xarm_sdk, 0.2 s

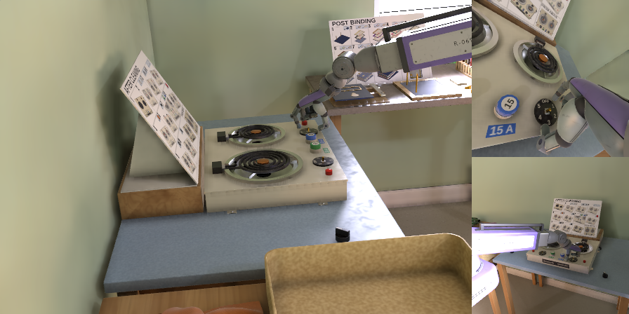R 621 -231 73, 0 0 -100, 90 -44 0, 29, tips 14 14 109, 16 83 112, 7 33 73, -8 29 67, -17 31 58. Base. Camera 662 1345 662, 11 -91 -39, -99 -9 -8
arm.set_servo_cartesian([620.9, -231.5, 72.9, -179.8, -0.1, 64.2])
arm.set_gripper_position(268)
arm.move_thumb(14.5, 13.7, 109.0)
arm.move_index(15.6, 83.5, 112.2)
arm.move_middle(7.2, 32.7, 72.6)
arm.move_ring(-8.1, 28.6, 66.6)
arm.move_little(-17.4, 30.6, 58.4)
base.move(0.0, 0.0, 0.0)

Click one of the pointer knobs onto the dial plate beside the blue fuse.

arm.set_servo_cartesian([621.4, -231.3, 84.3, -179.8, -0.1, 64.2])
arm.set_gripper_position(276)
arm.move_thumb(15.4, 12.7, 109.0)
arm.move_index(15.5, 81.7, 109.5)
arm.move_middle(6.2, 34.7, 83.6)
arm.move_ring(-8.1, 30.6, 75.6)
arm.move_little(-17.4, 31.6, 66.4)
